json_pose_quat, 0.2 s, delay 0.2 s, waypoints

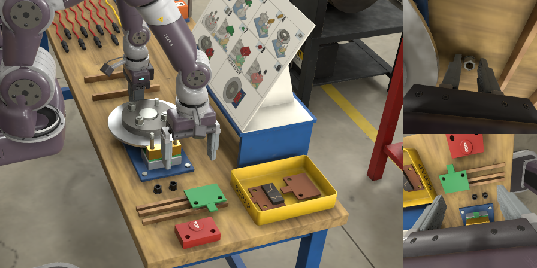R 374 -279 161, 0 0 -100, -100 4 0, 94. L 404 158 21, 0 0 -100, 4 100 0, 32. Base. Camera -112 -1325 1070, 35 72 -59, 91 -40 6
{"right": {"position": [0.374, -0.279, 0.161], "rotation": [0.001, -0.692, 0.722, 0.000], "gripper": 0.094}, "left": {"position": [0.404, 0.158, 0.021], "rotation": [0.002, -0.021, -1.000, -0.002], "gripper": 0.032}, "base": [0.000, 0.000, 0.000]}

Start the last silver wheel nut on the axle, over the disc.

{"right": {"rotation": [0.006, -0.693, 0.721, 0.001]}, "left": {"position": [0.404, 0.158, 0.022], "rotation": [0.001, -0.021, -1.000, -0.002], "gripper": 0.000}, "base": [0.001, 0.000, 0.000]}
